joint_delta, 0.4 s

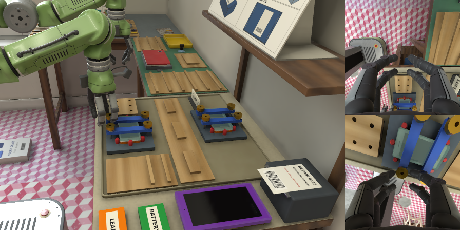R joints -17 -33 90 50 129 136 -142, 437 -88 63, 0 0 -100, 32 -95 0, 31, tips 18 -23 147, 18 23 147, -18 24 147, -18 -24 147. L joints 3 -16 88 42 118 150 -66, 500 217 121, 0 0 -100, 100 -4 0, 21, tips 19 19 147, 18 -18 146, -18 -18 146, -18 18 146. Torso joints 680. Base. Camera 461 -825 512, 21 83 -52, 98 -21 5

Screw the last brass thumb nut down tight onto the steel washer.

R499507498495500500501501i500501500m500500500r500500500 Lt500500500i500500500m500500500r500500500 B500500500
